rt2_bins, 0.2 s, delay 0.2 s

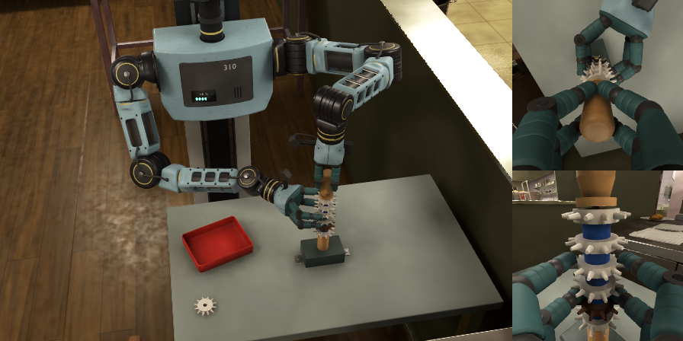R 506 211 153, 71 70 0, 70 -71 0, 41, tips 19 -28 130, 19 28 131, -19 17 130, -19 -18 130. L 508 214 264, 0 -1 -100, -94 34 0, 0, tips 19 7 133, 19 -8 132, -19 -11 132, -19 8 132. Base. Camera 1501 -85 1200, -75 10 -66, 16 99 -3

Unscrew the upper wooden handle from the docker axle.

0 128 128 128 128 128 128 196 128 128 128 128 128 128 128 128 128 128 128 128 128 128 128 130 129 219 255 128 124 125 128 134 124 128 134 124 128 122 124 128 128 128
